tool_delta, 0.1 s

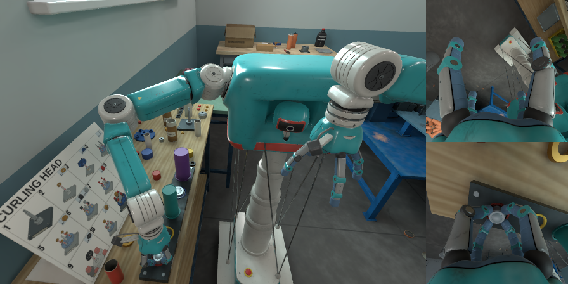R -147 629 330, 1 100 0, 53 0 85, 25, tips 0 -19 123, 19 0 123, 0 19 123, -19 0 123. L 229 308 336, 0 100 0, -100 0 6, 126, tips 0 73 123, 73 0 123, 0 -73 123, -73 0 123. Base. Camera 663, 1 57 82, 100 -2 0

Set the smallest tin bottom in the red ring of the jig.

R500499500500500500501t500499500i501500500m500501500r499500500 B500500500
